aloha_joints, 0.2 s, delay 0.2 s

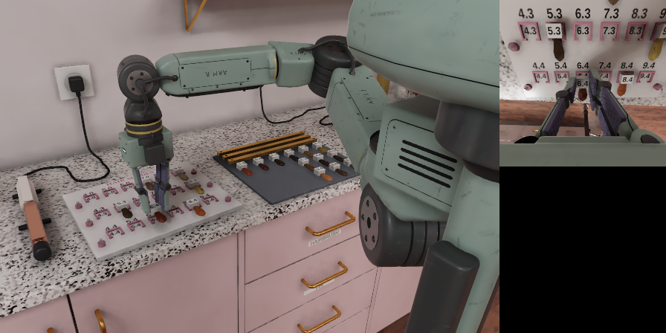R joints 34 109 -86 107 -71 88 74, 662 175 55, -1 0 -100, -1 -100 0, 21. Torso joints 565. Base. Camera 0 416 476, 73 -52 -45, -58 -82 1
[0.587, 1.898, -1.507, 1.863, -1.234, 1.542, 1.285, 0.18, 0.565, 0.000, 0.000, 0.000]

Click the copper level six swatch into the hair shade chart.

[0.591, 1.887, -1.522, 1.874, -1.250, 1.527, 1.288, 0.10, 0.565, 0.000, 0.000, 0.000]
